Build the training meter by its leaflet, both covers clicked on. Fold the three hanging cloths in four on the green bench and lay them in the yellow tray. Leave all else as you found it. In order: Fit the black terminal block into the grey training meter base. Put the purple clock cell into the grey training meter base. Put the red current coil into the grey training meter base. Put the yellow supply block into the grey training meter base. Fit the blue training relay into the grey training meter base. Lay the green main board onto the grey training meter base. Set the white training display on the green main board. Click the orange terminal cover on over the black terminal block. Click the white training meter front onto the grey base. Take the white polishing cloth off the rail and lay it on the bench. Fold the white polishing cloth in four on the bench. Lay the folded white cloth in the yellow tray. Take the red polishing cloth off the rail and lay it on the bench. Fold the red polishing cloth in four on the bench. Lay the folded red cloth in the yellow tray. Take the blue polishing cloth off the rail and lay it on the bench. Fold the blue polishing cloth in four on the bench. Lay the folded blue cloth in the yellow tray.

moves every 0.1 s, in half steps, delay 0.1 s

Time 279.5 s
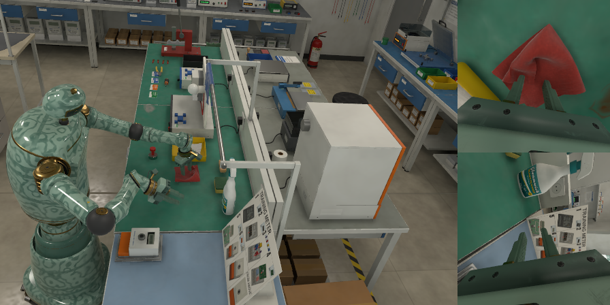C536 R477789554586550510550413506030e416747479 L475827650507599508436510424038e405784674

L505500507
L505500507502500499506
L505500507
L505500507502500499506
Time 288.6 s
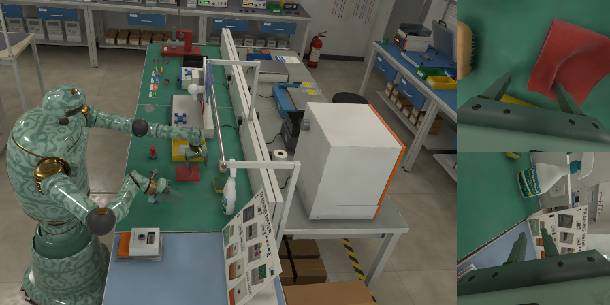C536 R477789554586550510550413506030e416747479 L488826661508600503404509472088e411775670

L488500504
L488502504
L488502504
L488500504
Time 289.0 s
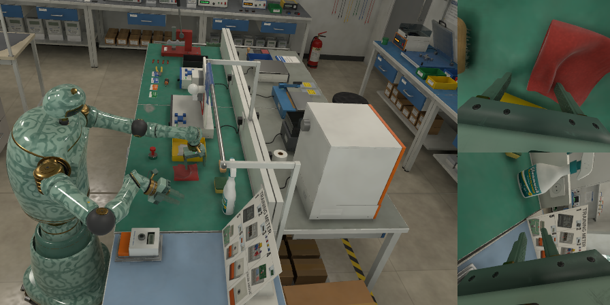C536 R477789554586550510550413506030e416747479 L485826662508600503404509472088e409777673

L489500505
L491500504
L494500502
L496500501
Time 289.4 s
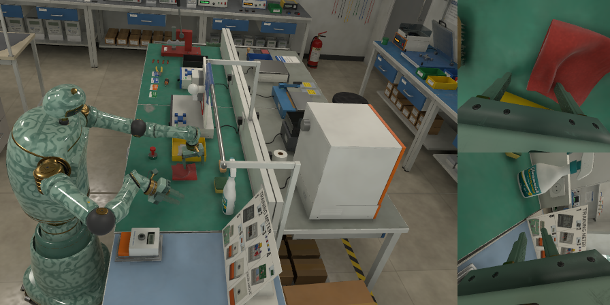C536 R477789554586550510550413506030e416747479 L483826663508600503404509472088e408779675

hold
hold
hold
L500488500502500499497
L500476500502500499491
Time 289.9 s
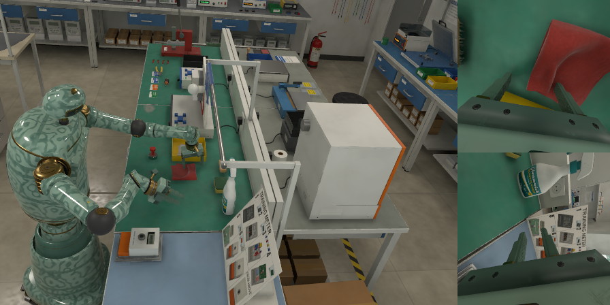C536 R477789554586550510550413506030e416747479 L483826663508600503404508472088e407779675

L498464497500498500500
L494460492500492500497
L494470487499480498500
L492482486497470500497
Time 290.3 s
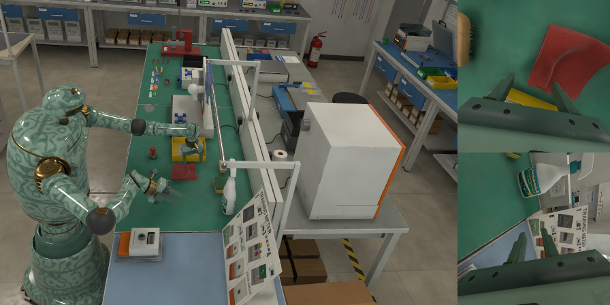C536 R477789554586550510550413506030e416747479 L483820662508600503405509470076e408777676

L491490484497466500500
L491492480497464500496
L489494478499464498500
L491494480499464498497
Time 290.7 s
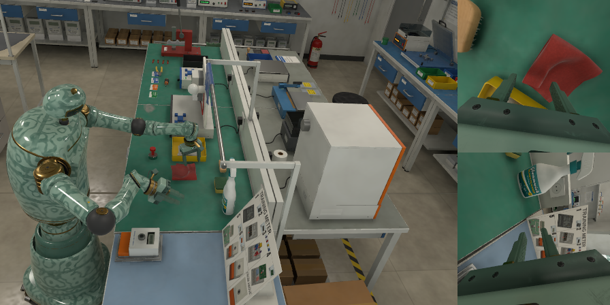C536 R477789554586550510550413506030e416747479 L481817659508600503415509448069e408777676

L489494481497464500500
L489494481497464500497
L489494481498466501500
L489494478498466501496
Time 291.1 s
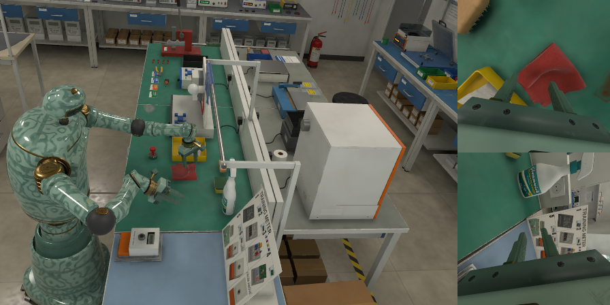C536 R477789554586550510550413506030e416747479 L479816654508600504432509427063e408778675

L491492480499464498500
L491492480499464498497
L489492481497464500500
L488494479497464500497
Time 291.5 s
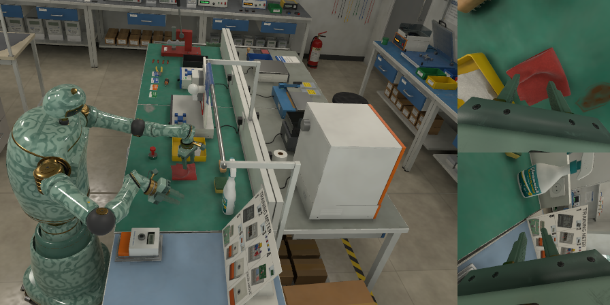C536 R477789554586550510550413506030e416747479 L477815650507600506455508411056e408778675

L489494481499464498500
L491492480497466500496
L491492480497466500500
L491494480497464500497
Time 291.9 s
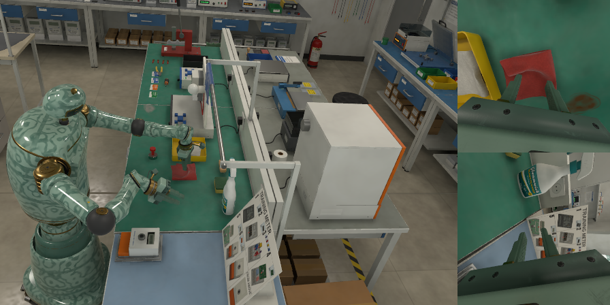C536 R477789554586550510550413506030e416747479 L475814646506600506477507403049e409777674

L489494481499464498500
L489494481499466498500
L491494484497472500500
L495496489498480501500
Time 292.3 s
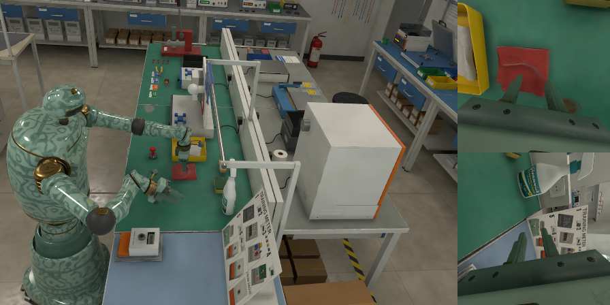C536 R477789554586550510550413506030e416747479 L473813642505600506502506400046e409776674

L497498495
L498498497500498500500
hold
hold
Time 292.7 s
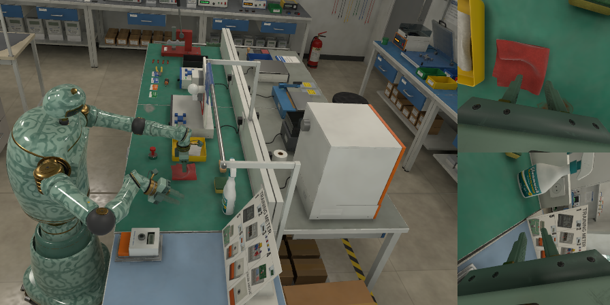C536 R477789554586550510550413506030e416747479 L473812640505600506511506401046e410775674

L500508497
L504520495
L506532491
L508536487
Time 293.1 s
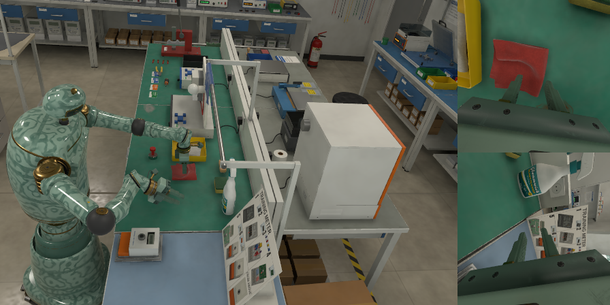C536 R477789554586550510550413506030e416747479 L473815639504600506511505401046e410776673

L506540488
L504542492
L502534499e492522489
L500522500
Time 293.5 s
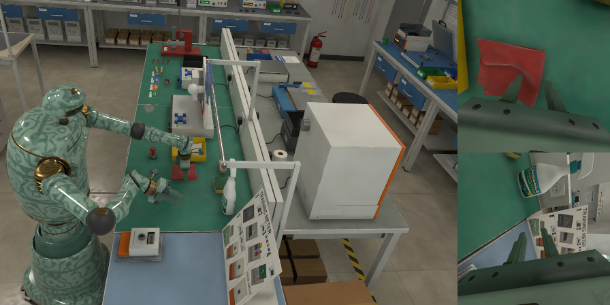C536 R477789554586550510550413506030e416747479 L475824637504600506511506401046e409779669

L499510498
hold
L498500501
hold
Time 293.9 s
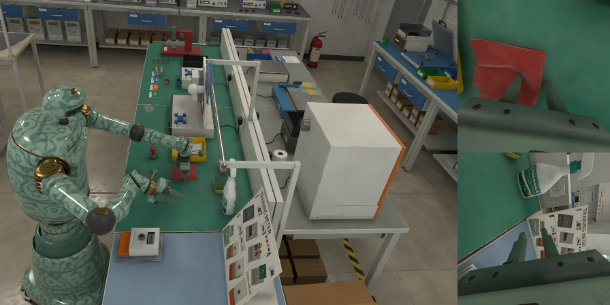C536 R477789554586550510550413506030e416747479 L475826637504600506511505401046e409782668

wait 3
L500502500
L499506498
L499506498
L498506501
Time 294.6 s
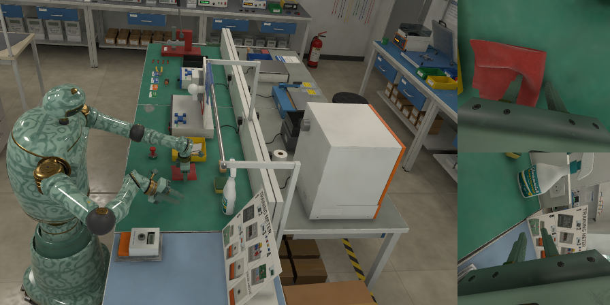C536 R477789554586550510550413506030e416747479 L475827637504600506511505401046e408782668

L498506501
L498506501
L500498500
hold
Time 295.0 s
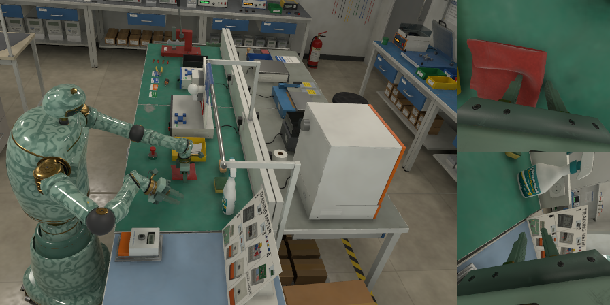C536 R477789554586550510550413506030e416747479 L475828638504600506511505401046e408782668

hold
L497500500
hold
hold
